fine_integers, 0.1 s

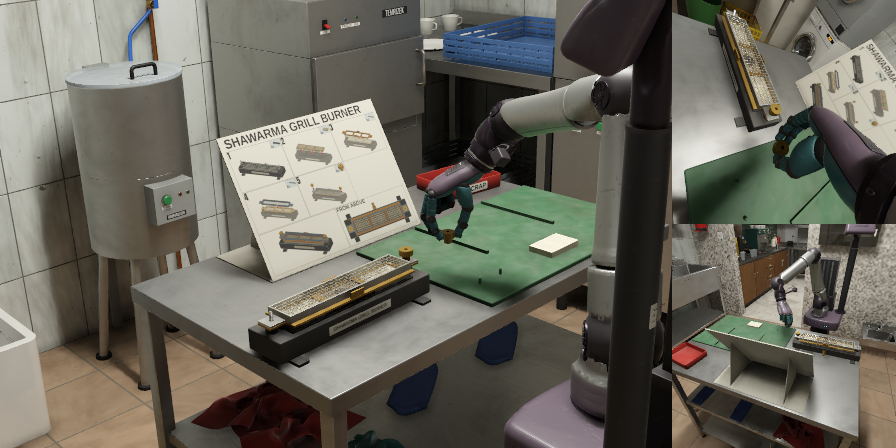R 511 -79 109, 0 0 -100, 66 75 0, 19, tips 14 29 124, 24 62 125, 6 63 125, -10 43 55, -22 42 51. Base. Camera -659 1035 751, 75 -55 -36, -60 -80 -5
51095,-7874,10898,-11048,-29408,-55,1851,1360,2898,12408,2396,6194,12536,637,6304,12548,-1006,4330,5550,-2215,4168,5056,0,0,0

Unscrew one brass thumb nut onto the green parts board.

51074,-9159,5530,-11746,-29183,21,353,1560,3998,12108,2268,5842,12444,637,5604,12248,-1018,4355,5540,-2168,4173,5092,12,4,-1
